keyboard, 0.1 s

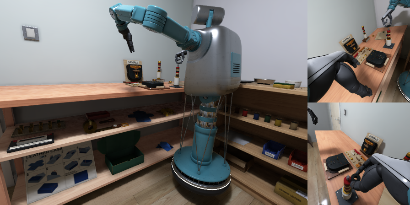R 235 -57 1381, -12 87 -48, -94 6 34, 15, tips 15 24 124, 15 63 125, 6 44 63. L -145 -105 975, 34 94 5, 13 0 -99, 81, tips 15 1 124, 21 -95 126, 5 -95 125. Base. Camera 996, 1 24 97, 100 -5 0

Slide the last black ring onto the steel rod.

R> s1 x15 L> x1
